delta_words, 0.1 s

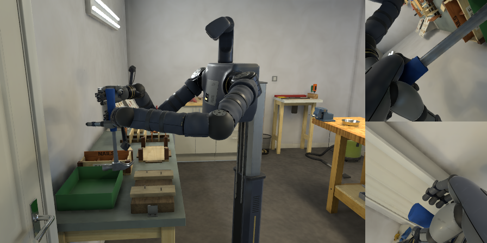R -281 130 1064, 16 0 -99, -99 0 -16, 50, tips 15 14 124, 20 79 126, 4 79 126, -12 79 121, -28 81 109. L -331 250 1063, -93 14 34, -36 -15 -92, 71, tips 15 12 123, 15 -105 124, 6 -43 75, -10 -37 70, -21 -35 66. Base. Camera 568, 0 22 97, 100 0 0

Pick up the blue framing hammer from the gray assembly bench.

R left 1 down 1 away 17 tipleft 1 open 16t500490500i500511500m500511500r500511500l500511499 L right 1 up 1 tipright 1 open 1t500500500i501500500m500497497r499494492l500494488 B500500500
